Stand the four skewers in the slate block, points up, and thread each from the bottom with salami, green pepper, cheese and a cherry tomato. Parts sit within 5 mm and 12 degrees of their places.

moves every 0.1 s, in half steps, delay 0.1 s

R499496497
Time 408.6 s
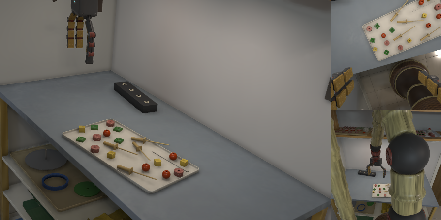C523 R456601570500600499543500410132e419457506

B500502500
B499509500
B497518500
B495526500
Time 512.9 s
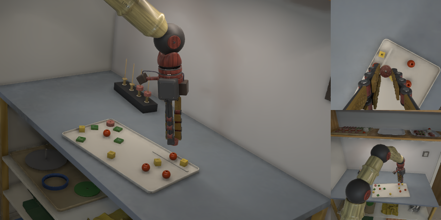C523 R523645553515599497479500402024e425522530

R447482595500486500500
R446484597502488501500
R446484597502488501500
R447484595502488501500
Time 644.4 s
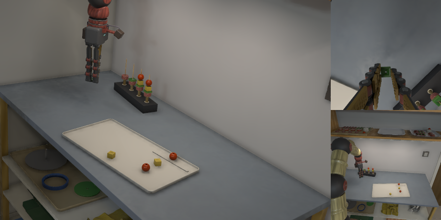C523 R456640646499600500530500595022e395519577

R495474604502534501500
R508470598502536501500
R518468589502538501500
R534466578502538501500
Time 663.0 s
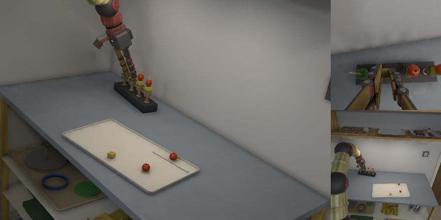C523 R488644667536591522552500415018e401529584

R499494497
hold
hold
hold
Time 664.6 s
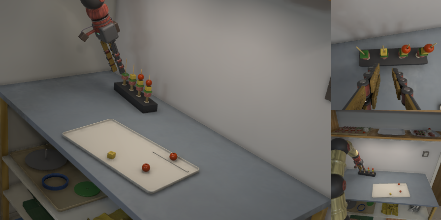C523 R475636656535591521554498416027e391516573

R496508395485490505500
R506510388485490505500
R508510387487490506500
R510512388487488506500
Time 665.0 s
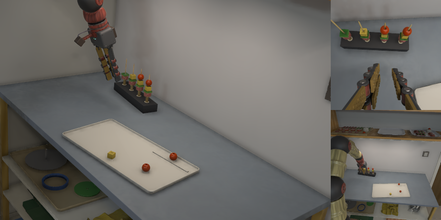C523 R474639634531594514561492421027e391511563

R512514389486486507500
R511514390486486507500
R512514389488486508500
R510514388490484509500
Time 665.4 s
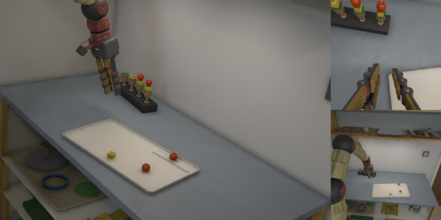C523 R477642610525596509569489428027e393509555

R512514389489484511500
R512514389489484511500
R511514390492484510500
R512514389494484510500
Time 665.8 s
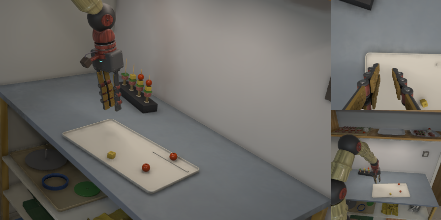C523 R479646587516599506578491438027e397509547

R512514389496484511500
R511512390496482509500
R510512394496482509500
R509510407498486510500
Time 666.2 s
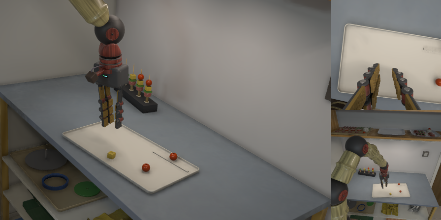C523 R481649564508600505586496449027e402510538

R509510424499488508500
R505506448499492504500
R502502468497496501500
R500498485
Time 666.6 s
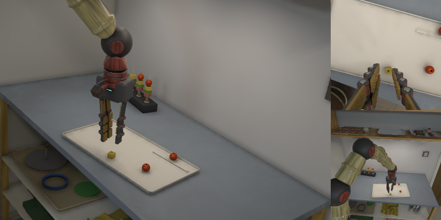C523 R483652549502600506590501456027e405511533

hold
hold
hold
hold
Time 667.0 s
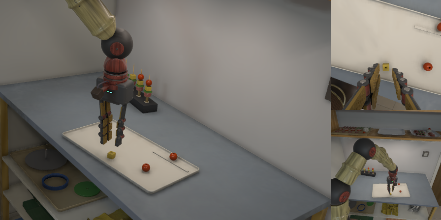C523 R483652548502600505590500456027e405511533

hold
R499496502
R499496504
hold
hold
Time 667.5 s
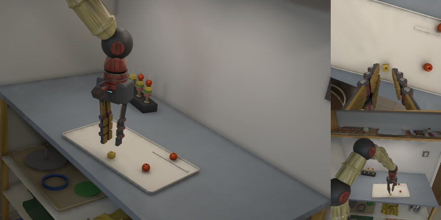C523 R483652549502600505590500456027e405511533

hold
R499508497
R499520497
R499534497502500501500
R499540497
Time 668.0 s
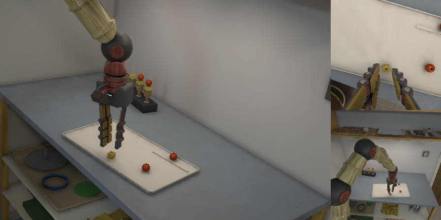C523 R483656548502600505590501456027e408513533

R499536497500500500500
R498524499
R497510501
hold
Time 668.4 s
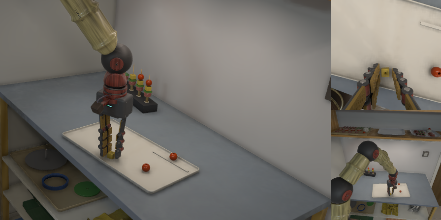C523 R483662548502600505590501456027e411516534

hold
R498496499500500500484
hold
hold
R498498499
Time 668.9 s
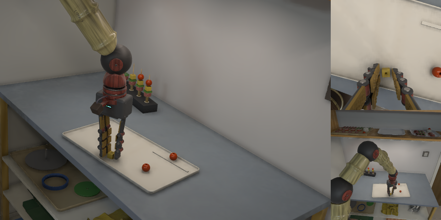C523 R483662548502600505590501456024e411516534

hold
hold
hold
hold
hold
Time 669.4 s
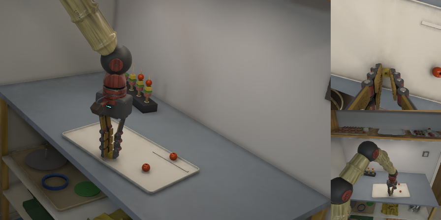C523 R483662548502600505590501456016e411516534

hold
R498488499
R498478499
R499460502
R500446506
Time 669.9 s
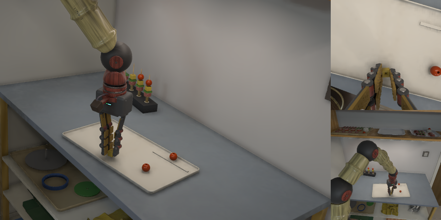C523 R483659548502600505590501456016e409514533

R500440517
R498446527
R499460523
R500474515
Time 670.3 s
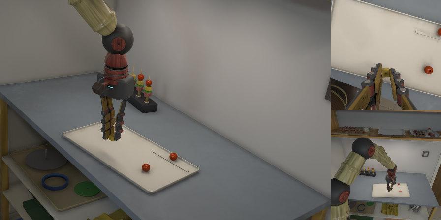C523 R483648553502600505590500456016e404510534

hold
R499494502
hold
hold
R498496510500502500500
